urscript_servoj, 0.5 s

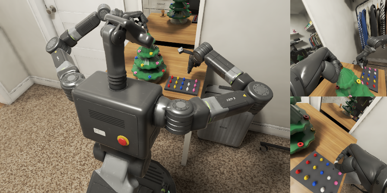R joints 88 49 -73 109 66 -68 50, 540 -143 889, -4 17 -98, 97 24 0, 0, tips 15 37 124, 16 58 126, 6 44 67, -10 40 59, -21 39 53. L joints 101 56 -63 106 106 -48 16, 509 99 1119, 11 -58 -80, -68 54 -49, 0, tips 21 -44 80, 17 -49 125, 6 -44 74, -10 -40 66, -22 -39 60. Torso joints 190. Base. Camera -377 -325 1596, 63 33 -70, 40 -91 -7
servoj([1.5433, 0.8629, -1.2820, 1.9086, 1.1546, -1.1845, 0.8780]) # right
rq_move(255) # right
set_thumb([0.015, 0.037, 0.124]) # right
set_index([0.016, 0.058, 0.126]) # right
set_middle([0.006, 0.044, 0.067]) # right
set_ring([-0.010, 0.040, 0.059]) # right
set_little([-0.021, 0.039, 0.053]) # right
servoj([1.7706, 0.9699, -1.1075, 1.8569, 1.8478, -0.8317, 0.2844]) # left
rq_move(255) # left
set_thumb([0.021, -0.044, 0.080]) # left
set_index([0.017, -0.049, 0.125]) # left
set_middle([0.006, -0.044, 0.074]) # left
set_ring([-0.010, -0.040, 0.066]) # left
set_little([-0.022, -0.039, 0.060]) # left
set_torso([0.190])
set_base([0.000, 0.000, 0.0000])

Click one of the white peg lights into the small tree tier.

servoj([1.7420, 0.5960, -1.2289, 1.6204, 1.4228, -1.2808, 0.5688]) # right
set_thumb([0.016, 0.051, 0.119]) # right
set_index([0.018, 0.044, 0.120]) # right
set_middle([0.006, 0.045, 0.063]) # right
set_ring([-0.010, 0.042, 0.056]) # right
set_little([-0.021, 0.041, 0.051]) # right
servoj([1.7705, 0.9678, -1.1133, 1.8574, 1.8436, -0.8397, 0.2869]) # left
set_index([0.017, -0.045, 0.124]) # left
set_middle([0.006, -0.043, 0.074]) # left
set_ring([-0.010, -0.040, 0.067]) # left
set_torso([0.188])
